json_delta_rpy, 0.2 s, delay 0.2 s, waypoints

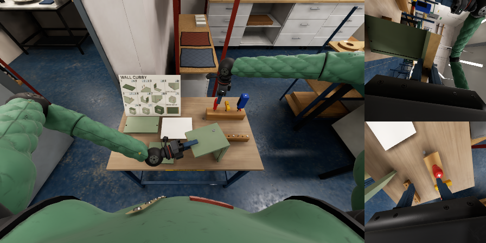R 743 -222 243, -1 -1 -100, 98 -20 -1, 56. L 447 -64 231, 34 -94 1, 0 1 100, 16. Base. Head 0 54. Camera 137 -1 859, 57 0 -82, 0 -100 0

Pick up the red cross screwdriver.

{"right": {"position": {"x": 42.5, "y": -10.8, "z": -10.2}, "rotation": {"roll": 0.1, "pitch": -0.6, "yaw": 11.2}}, "left": {"position": {"x": 0.5, "y": -0.3, "z": -0.6}, "rotation": {"roll": 0.7, "pitch": 0.0, "yaw": 0.5}, "grip": 0.00}, "base": {"forward": 0.1, "left": -0.7, "turn_left": 0.0}}
